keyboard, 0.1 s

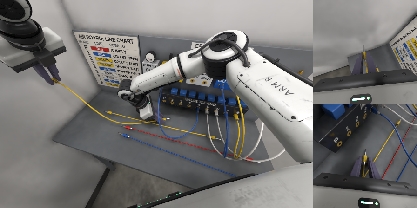R 28 468 328, 52 85 10, 19 0 -98, 24. L -376 222 331, -44 85 30, 47 -7 88, 13. Base. Head -13 47. Camera 485, 0 73 68, 100 0 0

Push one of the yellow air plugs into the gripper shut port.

L> x13
